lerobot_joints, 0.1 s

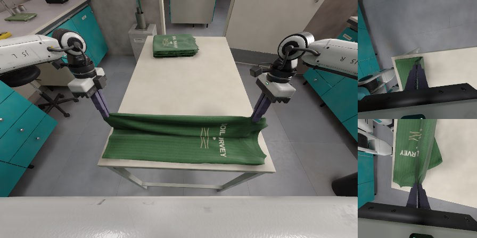R joints 93 53 -101 91 -81 91 -51, 446 -309 922, -21 1 -98, 98 -4 -21, 4. L joints 94 48 -102 85 -80 90 -56, 469 301 922, -20 0 -98, 98 -4 -20, 4. Torso joints 387. Base. Head 0 55. Camera 142 0 1346, 57 0 -82, 0 -100 0
{"right_j1.pos": 93.0, "right_j2.pos": 53.0, "right_j3.pos": -100.8, "right_j4.pos": 91.1, "right_j5.pos": -80.8, "right_j6.pos": 90.7, "right_j7.pos": -50.6, "right_grip.pos": 3, "left_j1.pos": 93.7, "left_j2.pos": 48.4, "left_j3.pos": -102.2, "left_j4.pos": 85.2, "left_j5.pos": -80.0, "left_j6.pos": 90.4, "left_j7.pos": -56.5, "left_grip.pos": 3, "t1.pos": 387.3, "forward.pos": 0.0, "left.pos": 0.0, "turn_left.pos": 0.0, "pan.pos": -0.1, "tilt.pos": 54.9}

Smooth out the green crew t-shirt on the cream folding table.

{"right_j1.pos": 91.7, "right_j2.pos": 50.8, "right_j3.pos": -101.0, "right_j4.pos": 87.0, "right_j5.pos": -81.1, "right_j6.pos": 90.0, "right_j7.pos": -52.6, "right_grip.pos": 0, "left_j1.pos": 92.3, "left_j2.pos": 46.0, "left_j3.pos": -102.3, "left_j4.pos": 81.1, "left_j5.pos": -80.4, "left_j6.pos": 89.8, "left_j7.pos": -58.2, "left_grip.pos": 5, "t1.pos": 387.3, "forward.pos": 0.1, "left.pos": 0.0, "turn_left.pos": 0.0, "pan.pos": 0.0, "tilt.pos": 54.9}
